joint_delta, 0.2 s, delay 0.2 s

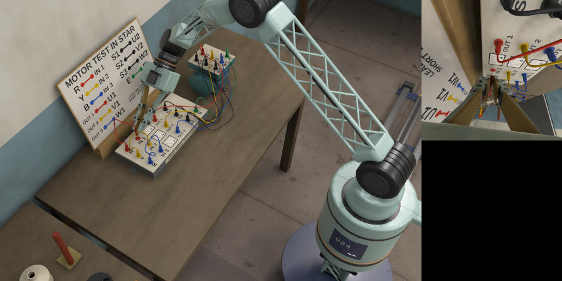R joints 95 50 90 57 62 -133, 213 -859 900, 74 1 -67, -1 100 0, 9. Torso joints 41. Base. Camera 1029 17 2281, -51 -35 -78, -55 83 -1

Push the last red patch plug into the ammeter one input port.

R498502504502492494491 B500500500
